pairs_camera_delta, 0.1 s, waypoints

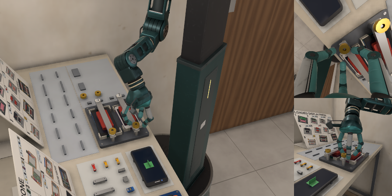R -33 85 1417, -4 78 63, -73 -45 51, 46, tips 0 -30 153, 29 17 153, -26 15 152. Base. Camera 1030, 3 -77 -63

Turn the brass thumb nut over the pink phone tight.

position x=-24 y=+23 z=-29 rotation rx=+0.1 ry=+0.0 rz=-0.3 grip=-3 thumb thumb_x=+0 thumb_y=+0 thumb_z=+0 index index_x=-4 index_y=-3 index_z=-1 middle middle_x=+0 middle_y=+0 middle_z=+0 | base forward=+0 left=+0 turn_left=+0.1
